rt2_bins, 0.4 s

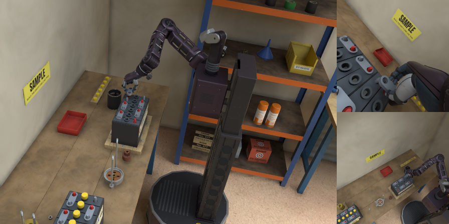R 439 5 994, 0 0 -100, 98 19 0, 19, tips 12 23 104, 19 56 105, 5 54 105, -8 34 48, -18 34 43. Base. Camera 133 1497 2011, 5 -80 -59, -98 -15 13

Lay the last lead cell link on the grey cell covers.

0 130 131 126 130 126 121 239 128 128 128 128 128 128 128 128 128 128 128 128 128 128 128 128 128 128
